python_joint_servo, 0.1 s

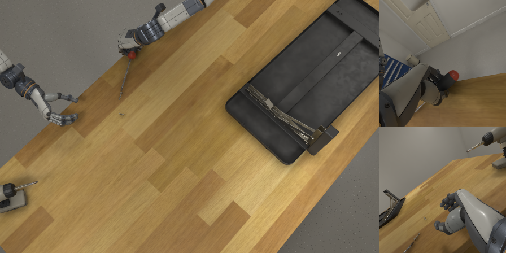R joints 58 53 -101 83 -145 -25 -74, 473 -88 69, -4 93 -36, 100 5 0, 40, tips 15 19 124, 21 74 125, 4 75 126, -12 75 122, -28 77 109. L joints 35 60 -70 123 -92 61 116, 222 105 22, -5 0 -100, 41 91 -2, 11, tips 15 -33 123, 21 -61 124, 3 -58 124, -12 -57 121, -27 -59 109. Torso joints 689. Camera 956 315 1205, -33 -2 -94, 4 100 -3
right.servo_j([1.008, 0.925, -1.767, 1.447, -2.529, -0.441, -1.293])
right.gripper.move(0.040)
right.move_thumb(0.015, 0.019, 0.124)
right.move_index(0.021, 0.074, 0.125)
right.move_middle(0.004, 0.075, 0.126)
right.move_ring(-0.012, 0.075, 0.122)
right.move_little(-0.028, 0.077, 0.109)
left.servo_j([0.617, 1.050, -1.226, 2.150, -1.607, 1.073, 2.032])
left.gripper.move(0.011)
left.move_thumb(0.015, -0.033, 0.123)
left.move_index(0.021, -0.061, 0.124)
left.move_middle(0.003, -0.058, 0.124)
left.move_ring(-0.012, -0.057, 0.121)
left.move_little(-0.027, -0.059, 0.109)
torso.move(0.689)

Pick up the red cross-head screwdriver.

right.move_middle(0.003, 0.074, 0.125)
left.servo_j([0.617, 1.051, -1.225, 2.152, -1.610, 1.069, 2.030])
left.gripper.move(0.000)
left.move_thumb(0.015, -0.066, 0.107)
left.move_index(0.020, -0.039, 0.115)
left.move_middle(0.005, -0.046, 0.119)
left.move_ring(-0.012, -0.052, 0.120)
left.move_little(-0.026, -0.057, 0.108)
